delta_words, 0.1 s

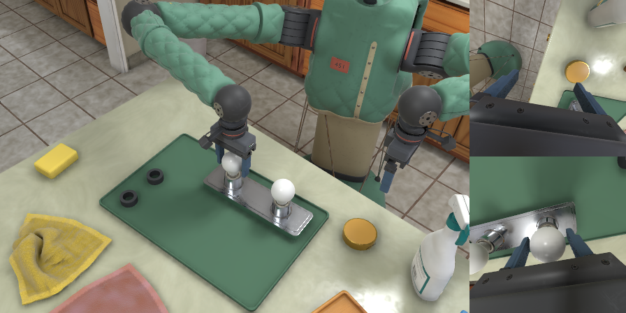R -6 905 864, 0 100 0, -79 0 61, 71. L 392 851 788, 0 100 0, -61 0 -79, 110. Camera 1004, 0 71 70, 100 0 0

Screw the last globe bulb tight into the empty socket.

R right 0 close 31 L right 0
